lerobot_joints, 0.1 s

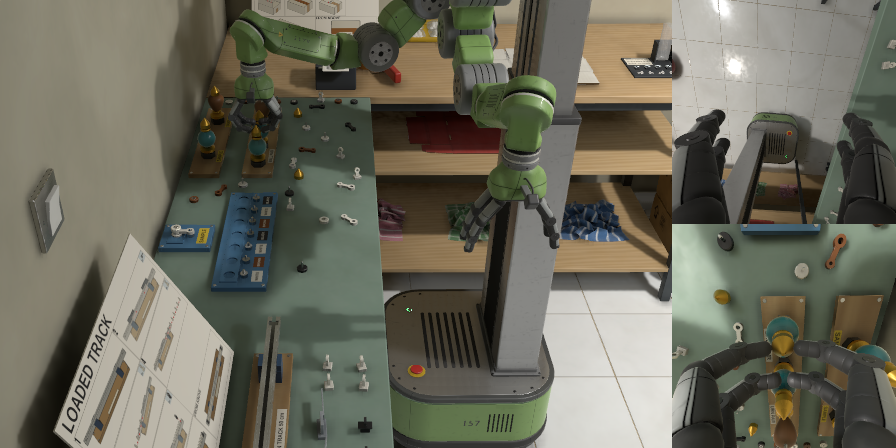R joints -16 22 12 77 125 142 140, 550 -60 98, 1 0 -100, 100 1 1, 21, tips 18 -19 131, 18 18 131, -18 11 128, -18 -11 128. L joints 94 -31 92 56 111 158 -159, 54 566 209, 0 0 -100, 100 7 0, 126, tips 18 74 147, 18 -74 147, -18 -74 147, -18 74 147. Torso joints 746. Base. Camera 348 1728 1016, 0 -83 -56, -100 0 -1
{"right_j1.pos": -16.1, "right_j2.pos": 22.2, "right_j3.pos": 11.7, "right_j4.pos": 76.5, "right_j5.pos": 124.7, "right_j6.pos": 142.0, "right_j7.pos": 140.1, "right_grip.pos": 17, "right_thumb_x.pos": 18.3, "right_thumb_y.pos": -19.5, "right_thumb_z.pos": 130.7, "right_index_x.pos": 18.4, "right_index_y.pos": 17.7, "right_index_z.pos": 130.8, "right_middle_x.pos": -18.4, "right_middle_y.pos": 10.7, "right_middle_z.pos": 128.3, "right_ring_x.pos": -18.4, "right_ring_y.pos": -10.8, "right_ring_z.pos": 128.2, "left_j1.pos": 94.4, "left_j2.pos": -30.7, "left_j3.pos": 91.6, "left_j4.pos": 55.5, "left_j5.pos": 111.5, "left_j6.pos": 158.0, "left_j7.pos": -159.2, "left_grip.pos": 100, "left_thumb_x.pos": 18.4, "left_thumb_y.pos": 74.0, "left_thumb_z.pos": 146.6, "left_index_x.pos": 18.4, "left_index_y.pos": -74.1, "left_index_z.pos": 146.5, "left_middle_x.pos": -18.4, "left_middle_y.pos": -74.1, "left_middle_z.pos": 146.5, "left_ring_x.pos": -18.4, "left_ring_y.pos": 74.1, "left_ring_z.pos": 146.5, "t1.pos": 746.5, "forward.pos": 0.0, "left.pos": 0.0, "turn_left.pos": 0.0}

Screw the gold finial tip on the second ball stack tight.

{"right_j1.pos": -16.2, "right_j2.pos": 22.2, "right_j3.pos": 11.7, "right_j4.pos": 76.5, "right_j5.pos": 124.6, "right_j6.pos": 142.0, "right_j7.pos": 139.8, "right_grip.pos": 25, "right_thumb_x.pos": 18.3, "right_thumb_y.pos": -23.9, "right_thumb_z.pos": 130.6, "right_index_x.pos": 18.4, "right_index_y.pos": 25.2, "right_index_z.pos": 131.3, "right_middle_x.pos": -18.4, "right_middle_y.pos": 19.7, "right_middle_z.pos": 129.9, "right_ring_x.pos": -18.4, "right_ring_y.pos": -19.8, "right_ring_z.pos": 129.8, "left_j1.pos": 94.4, "left_j2.pos": -30.7, "left_j3.pos": 91.7, "left_j4.pos": 55.5, "left_j5.pos": 111.5, "left_j6.pos": 158.0, "left_j7.pos": -159.3, "left_grip.pos": 100, "left_thumb_x.pos": 18.4, "left_thumb_y.pos": 74.0, "left_thumb_z.pos": 146.6, "left_index_x.pos": 18.4, "left_index_y.pos": -74.1, "left_index_z.pos": 146.5, "left_middle_x.pos": -18.4, "left_middle_y.pos": -74.1, "left_middle_z.pos": 146.5, "left_ring_x.pos": -18.4, "left_ring_y.pos": 74.1, "left_ring_z.pos": 146.5, "t1.pos": 746.4, "forward.pos": 0.0, "left.pos": 0.1, "turn_left.pos": 0.0}
